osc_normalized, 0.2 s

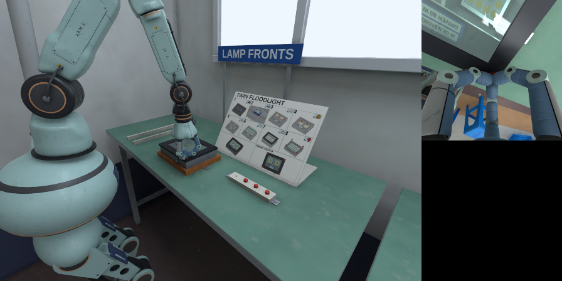R 316 -117 71, 1 0 -100, 7 -100 0, 1, tips 0 -7 131, 8 5 131, -8 5 131. Base. Camera -19 -722 450, 55 73 -41, 80 -61 -1

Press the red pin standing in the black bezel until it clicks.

[0.000, 0.000, -0.008, 0.000, 0.000, 0.000, 1.00, 0.000, 0.000, 0.000, 0.000, 0.000, 0.000, 0.000, 0.000, 0.000, 0.000, 0.000, 0.000]
